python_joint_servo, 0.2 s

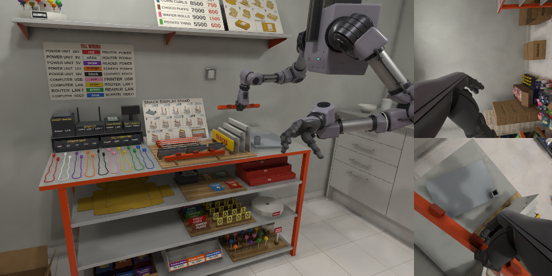R joints -21 57 123 37 -86 -97, 351 -527 237, 44 -64 -62, -35 52 -78, 13, tips 15 30 124, 21 59 125, 5 58 125, -12 43 56, -28 40 51. L joints -48 11 128 -70 -55 31, 234 435 275, 5 86 -51, -98 -7 -21, 96, tips 15 12 123, 26 -105 124, 5 -106 125, -16 -106 122, -40 -102 103. Torso joints 637. Base. Camera 518 1235 555, 2 -96 -29, -100 -2 2
right.servo_j([-0.370, 0.995, 2.141, 0.651, -1.503, -1.685])
right.gripper.move(0.013)
right.move_thumb(0.015, 0.030, 0.124)
right.move_index(0.021, 0.059, 0.125)
right.move_middle(0.005, 0.058, 0.125)
right.move_ring(-0.012, 0.043, 0.056)
right.move_little(-0.028, 0.040, 0.051)
left.servo_j([-0.833, 0.190, 2.232, -1.217, -0.951, 0.538])
left.gripper.move(0.096)
left.move_thumb(0.015, 0.012, 0.123)
left.move_index(0.026, -0.105, 0.124)
left.move_middle(0.005, -0.106, 0.125)
left.move_ring(-0.016, -0.106, 0.122)
left.move_little(-0.040, -0.102, 0.103)
torso.move(0.637)
base.move(0.000, 0.000, 0.000)

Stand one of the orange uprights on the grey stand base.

right.servo_j([-0.349, 0.970, 2.138, 0.636, -1.528, -1.701])
right.gripper.move(0.000)
right.move_thumb(0.022, 0.073, 0.101)
right.move_index(0.019, 0.034, 0.113)
right.move_middle(0.005, 0.037, 0.114)
left.servo_j([-0.828, 0.196, 2.232, -1.212, -0.953, 0.539])
base.move(-0.028, -0.006, -0.073)
